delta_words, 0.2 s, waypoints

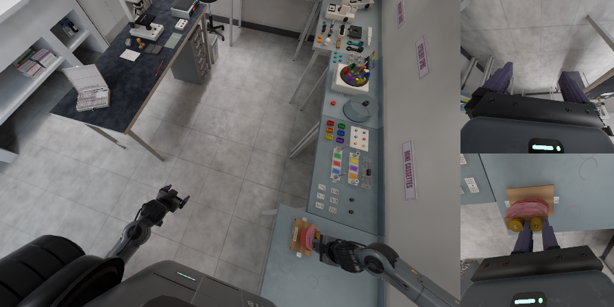R 377 801 -121, 0 100 0, -22 0 -98, 22. L -254 800 103, 9 90 43, -86 -15 48, 94. Base. Camera 984, 0 93 36, 100 0 0

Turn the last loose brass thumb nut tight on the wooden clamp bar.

R right 0 cw 6 open 15 L right 0
